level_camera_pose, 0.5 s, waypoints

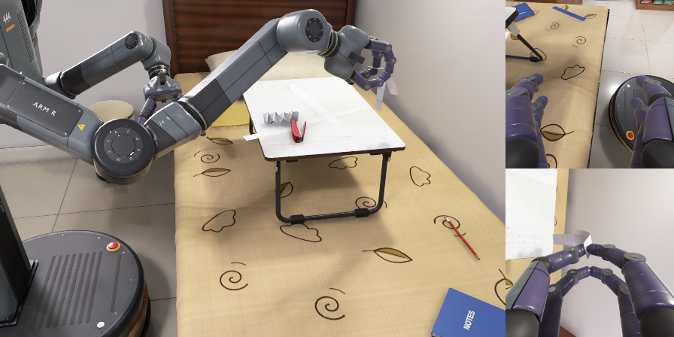R 308 370 1023, 78 46 43, 42 -89 19, 0, tips 22 -11 174, 22 6 171, -22 6 172, -22 -6 171. L -232 596 1120, 25 66 -71, -95 4 -30, 151, tips 22 88 176, 22 -88 176, -22 -88 176, -22 88 176. Camera 1321, 0 54 84, 100 0 0
R577593506578546543542411519000t500500500i500500500m500500500r500500500 L442649530525566429405504470151t500500500i500500500m500500500r500500500

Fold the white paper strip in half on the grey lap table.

R579615518583532546528405515000t501527484i500465477m500464477r500536476
